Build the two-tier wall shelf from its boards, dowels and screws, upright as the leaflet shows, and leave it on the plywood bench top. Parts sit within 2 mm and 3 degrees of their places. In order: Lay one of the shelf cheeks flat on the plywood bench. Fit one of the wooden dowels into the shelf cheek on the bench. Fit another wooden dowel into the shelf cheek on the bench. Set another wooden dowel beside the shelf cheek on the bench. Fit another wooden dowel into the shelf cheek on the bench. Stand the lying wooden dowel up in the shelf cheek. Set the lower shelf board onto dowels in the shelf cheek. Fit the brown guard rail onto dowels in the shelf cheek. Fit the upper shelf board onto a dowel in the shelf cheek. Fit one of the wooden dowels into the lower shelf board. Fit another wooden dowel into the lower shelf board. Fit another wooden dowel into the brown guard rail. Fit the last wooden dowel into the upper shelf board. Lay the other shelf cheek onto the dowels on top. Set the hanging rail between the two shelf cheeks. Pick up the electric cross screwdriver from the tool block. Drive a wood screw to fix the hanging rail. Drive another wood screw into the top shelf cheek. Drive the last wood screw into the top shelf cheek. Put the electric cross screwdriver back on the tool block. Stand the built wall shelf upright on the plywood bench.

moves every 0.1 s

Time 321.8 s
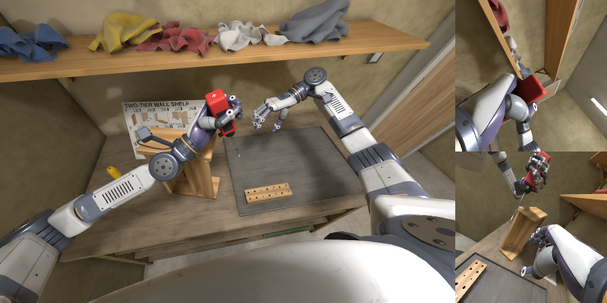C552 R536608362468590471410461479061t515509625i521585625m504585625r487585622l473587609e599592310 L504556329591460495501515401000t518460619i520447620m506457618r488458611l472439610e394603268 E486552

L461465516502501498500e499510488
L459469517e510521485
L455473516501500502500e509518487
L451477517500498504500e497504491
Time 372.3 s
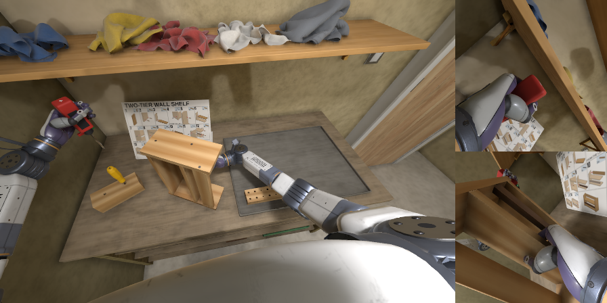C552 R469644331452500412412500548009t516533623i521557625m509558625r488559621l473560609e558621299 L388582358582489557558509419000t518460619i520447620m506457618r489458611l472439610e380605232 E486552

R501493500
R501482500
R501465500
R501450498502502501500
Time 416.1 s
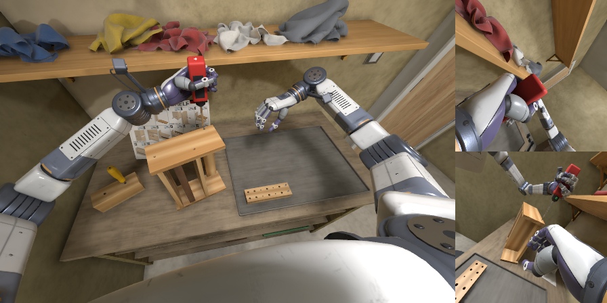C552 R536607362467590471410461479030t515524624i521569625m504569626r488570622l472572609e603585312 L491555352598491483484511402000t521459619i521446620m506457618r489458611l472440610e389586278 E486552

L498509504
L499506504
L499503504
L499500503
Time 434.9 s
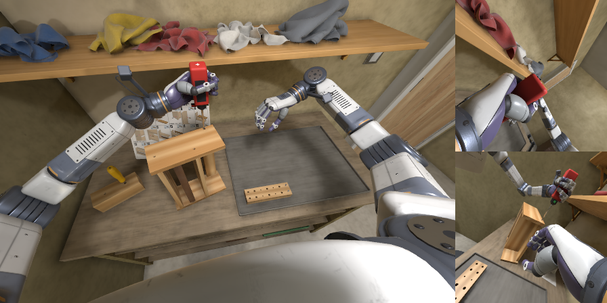C552 R536607362467590471410461479030t515524624i521569625m504569626r488570622l472572609e603585312 L492558353598491483484511402000t520459618i521446620m506457618r489459611l473440610e390589277 E486552

L499514503
L499514503
L499515503
hold
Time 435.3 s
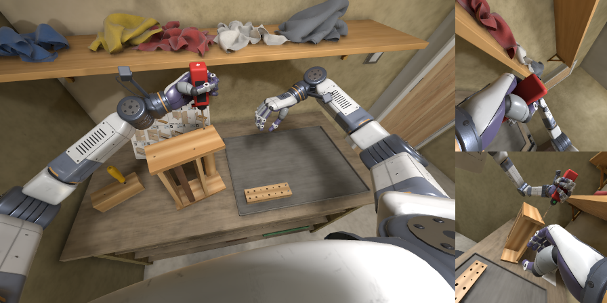C552 R536607362467590471410461479030t515524624i521569625m504569626r488570622l472572609e603585312 L492559353598491484485511402000t520459618i521446620m506457618r489459611l473440610e390589277 E486552

hold
hold
hold
hold
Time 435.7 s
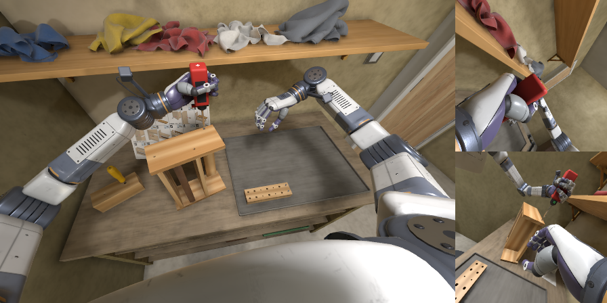C552 R536607362467590471410461479030t515524624i521569625m504569626r488570622l472572609e603585312 L492559353598491484485511402000t520459618i521446620m506457618r489459611l473440610e390589277 E486552

hold
hold
hold
hold
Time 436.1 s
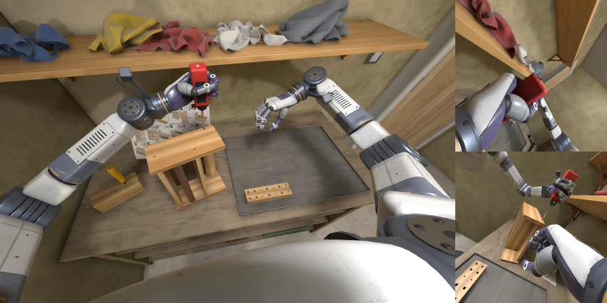C552 R536607362467590471410461479030t515524624i521569625m504569626r488570622l472572609e603585312 L492559353598491484485511402000t520459618i521446620m506457618r489459611l473440610e390590277 E486552

hold
hold
hold
hold
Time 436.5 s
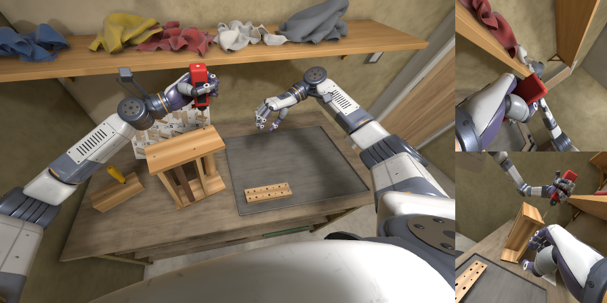C552 R536607362467590471410461479030t515524624i521569625m504569626r488570622l472572609e603585312 L492559353598491484485511402000t520459618i521446620m506457618r489458611l473440610e390590277 E486552

hold
hold
hold
hold
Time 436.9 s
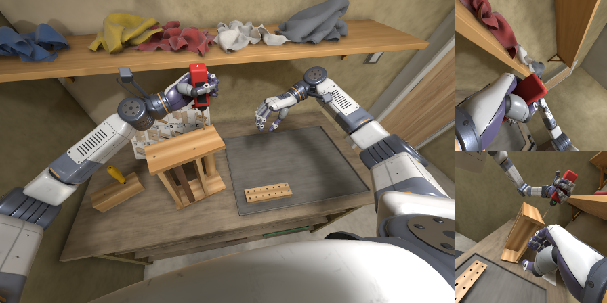C552 R536607362467590471410461479030t515524624i521569625m504569626r488570622l472572609e603585312 L492559353598491484485511402000t520459618i521446620m506457618r489458611l473440610e390590277 E486552

hold
hold
L500506502
L499501502
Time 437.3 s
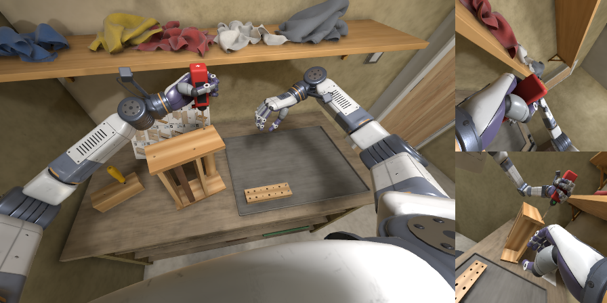C552 R536607362467590471410461479030t515524624i521569625m504569626r488570622l472572609e603585312 L492559353598491484485510402000t520459618i521446620m506457618r489458611l472440610e390589277 E486552

L498497502
L497492500
L498485498e496490502
L499477497e494483504
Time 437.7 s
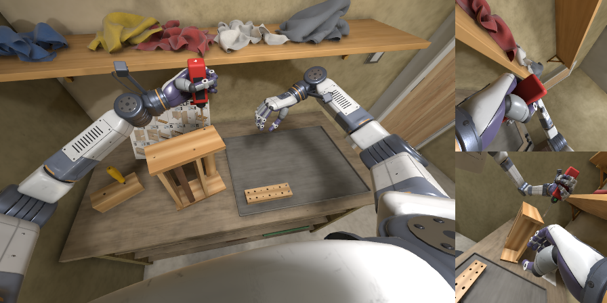C552 R536607362467590471410461479030t515524624i521569625m504569626r488570622l472572609e604585311 L491555352598489483484509402000t519459618i521446620m506457618r489458611l472440610e390588276 E486552

L500475498e494480506
L500477500e495481506
L500486501e496487503
L500494500e498494501
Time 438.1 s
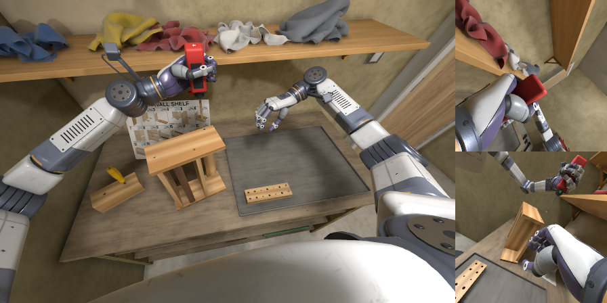C552 R536607362467590471410461479030t515524624i521569625m504569626r488570622l472572609e604585311 L491548352598489482483509402000t519459618i521446620m506457618r489458611l472440610e388581278 E486552

Le499498500
hold
hold
B500496500
B499483500
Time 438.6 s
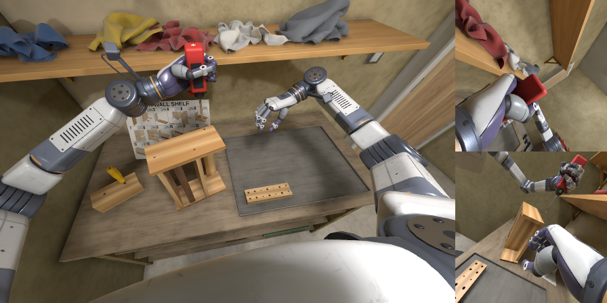C552 R536607362467590471410461479030t515524624i521569625m504569626r488570622l472572609e604585311 L491547352598488482483509402000t519459618i521446620m506457618r489458611l472440610e388581279 E486552

B497467500
B497456499
B497455499
B497463499
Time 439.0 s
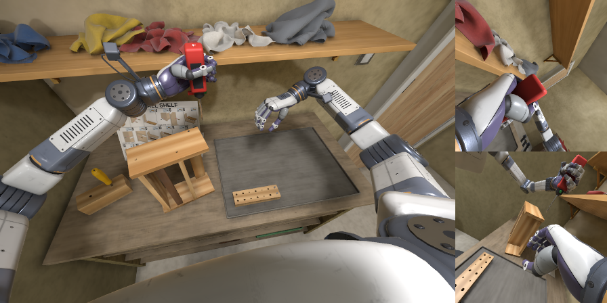C552 R536607362467590471410461479030t515524624i521569625m504569626r488570622l472572609e603585311 L491547352598489482483509402000t519459618i521446620m506457618r489458611l472440610e387581278 E486552

B498479500
hold
hold
hold
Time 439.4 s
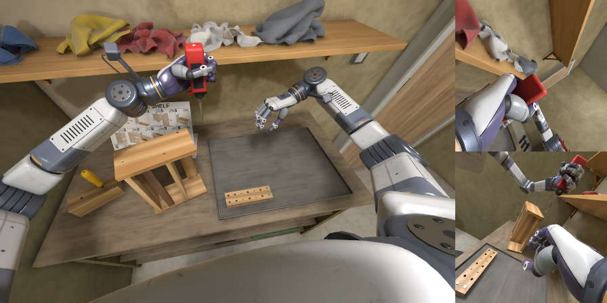C552 R536607362467590471410461479030t515524624i521569625m504569626r488570622l472572609e604585311 L491547352598488482483509402000t519459618i521446620m506457618r489458611l472440610e388581279 E486552

hold
hold
hold
hold
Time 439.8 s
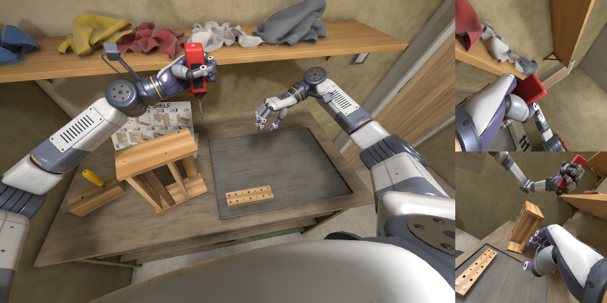C552 R536607362467590471410461479030t515524624i521569625m504569626r488570622l472572609e602585311 L491547352598489482483509402000t519459618i521446620m506457618r489458611l472440610e387581278 E486552

hold
hold
hold
L507505491501498499500
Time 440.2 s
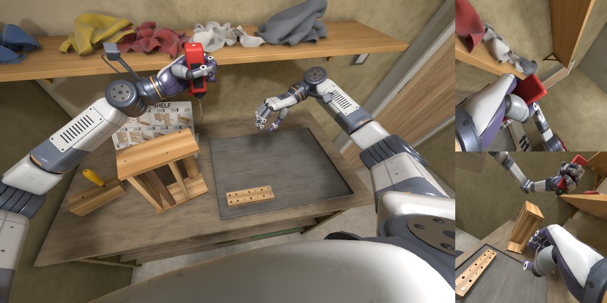C552 R536607362467590471410461479030t515524624i521569625m504569626r488570622l472572609e604585311 L491547352598488482483509402000t519459618i521446620m506457618r489458611l472440610e388581279 E486552

L512511481501496496500
L515519468501494493500
L517523460502492492500
L522529459502491491500
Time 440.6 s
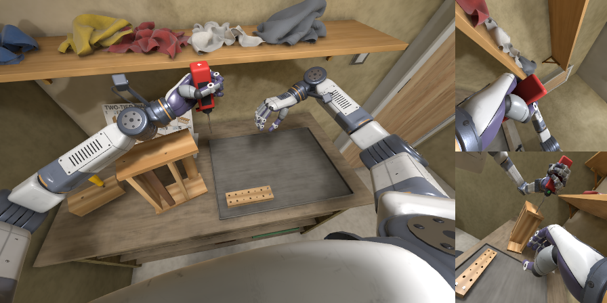C552 R536607362467590471410461479030t515524624i521569625m504569626r488570622l472572609e604585311 L497554341598480490493512401000t519459618i521446620m506457618r489458611l472440610e387589272 E486552

L526531464502492491500
L531535471501493492500e530553480
L534538478501493494500e540557477
L535539485500494496500e547555474
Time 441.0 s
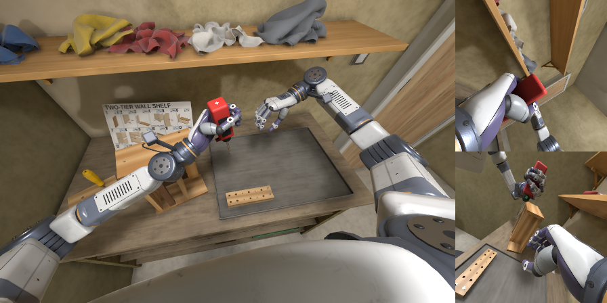C552 R536607362467590471410461479030t515524624i521569625m504569626r488570622l472572609e604585311 L508568329595469501506514401000t519459618i521446620m506457618r489458611l472440610e398609264 E486552

L535540489500495497500e553552469
L534539495499496498500e556544467
L536540499499497499500e547529478
L536539502499497501500e531512498
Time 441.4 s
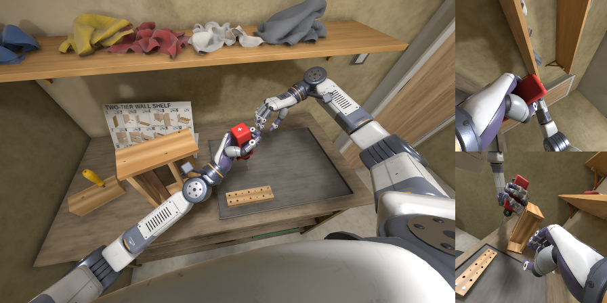C552 R536607362467590471410461479030t515524624i521569625m504569626r488570622l472572609e604585311 L523584327593465507512513402000t519459618i521446620m506457618r489458611l472440610e420628252 E486552

L537539504499498503500e521502511
L535539507498498504500e523501511
L536538508498498506500e528502509
L537536507498498508500e532504505
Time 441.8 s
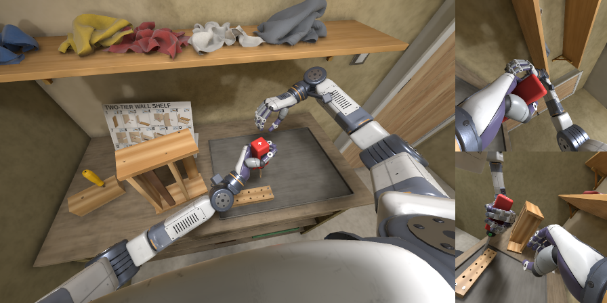C552 R536607362467590471410461479030t515524624i521569625m504569626r488570622l472572609e604585311 L538600330595470511515511402000t519459618i521446620m506457618r489458611l472440610e429628256 E486552

L538534507498499509500e534504502
L536534506498499510500
L533533506498499510500e529501503
L524531504498499508500e517496510
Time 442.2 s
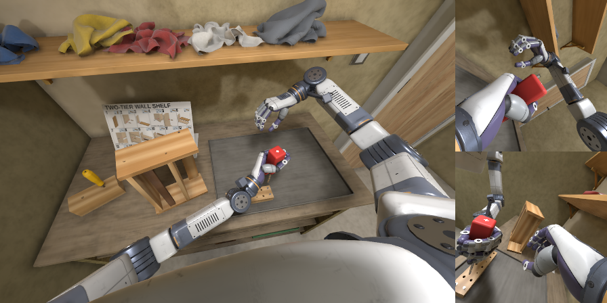C552 R536607362467590471410461479030t515524624i521569625m504569626r488570622l472572609e603585311 L553615332597482513515511402000t519459618i521446620m506457618r489458611l472440610e442629259 E486552

L514528503498499506500e506492516
L505526502499500503500e500491516
L501522501e499493512
L499513500e500497506
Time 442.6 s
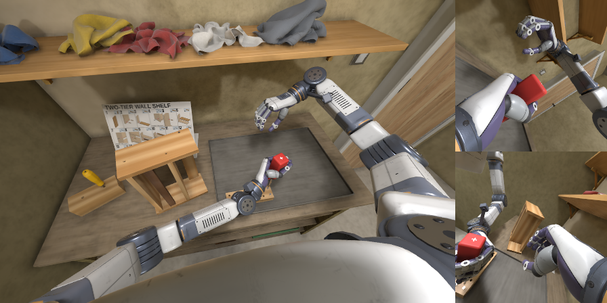C552 R536607362467590471410461479030t515524624i521569625m504569626r488570622l472572609e604585311 L557626333598486513515510402000t519459618i521446620m506457618r489458611l472440610e443625265 E486552

L500504500
hold
hold
hold
L500500501
